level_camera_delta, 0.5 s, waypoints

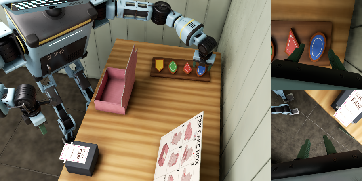R -404 956 601, 0 100 0, 64 0 -77, 40. L 370 1069 1073, 8 97 24, 94 1 -35, 72. Base. Camera 1118, 0 77 64, 100 1 0

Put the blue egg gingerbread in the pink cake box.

R500500500 L502522507500500500497 B500500500
